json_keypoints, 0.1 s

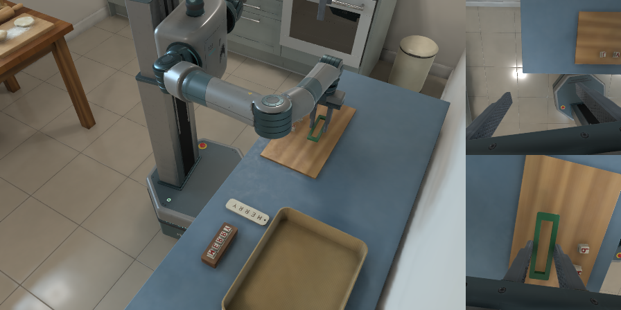R 559 -65 874, 0 0 -100, -100 9 0, 41. L 448 344 1112, 0 0 -100, 0 -100 0, 128. Base. Camera 678 -1167 1890, -26 62 -74, 93 37 -1
{"right": {"points": [558.4, -65.3, 993.7, 589.2, -68.2, 873.9, 528.8, -62.7, 873.6]}, "left": {"points": [448.0, 343.9, 1231.8, 447.9, 269.7, 1112.0, 447.8, 417.7, 1111.6]}, "base": [0.0, 0.0, 0.000]}

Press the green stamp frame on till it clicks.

{"right": {"points": [540.8, -131.5, 995.9, 566.0, -134.2, 875.9, 515.5, -129.5, 875.9]}, "left": {"points": [448.2, 343.3, 1231.9, 448.2, 269.3, 1111.9, 448.0, 417.3, 1111.9]}, "base": [0.0, 0.1, 0.001]}
